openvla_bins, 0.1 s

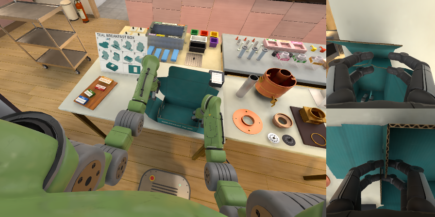R 240 70 830, 4 37 93, -97 -19 12, 0, tips 18 2 137, 18 16 137, -18 6 134, -18 -7 135. L -63 -87 824, 0 53 85, 23 -82 52, 29, tips 18 22 130, 18 -22 130, -18 -22 130, -18 22 131. Base. Camera 1557, 0 -53 -85

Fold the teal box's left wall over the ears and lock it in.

128 128 128 128 128 128 0 128 128 128 128 128 128 128 128 128 128 128 128 127 127 129 128 128 128 58 128 128 128 128 128 128 128 128 128 128 128 128 128 128 128
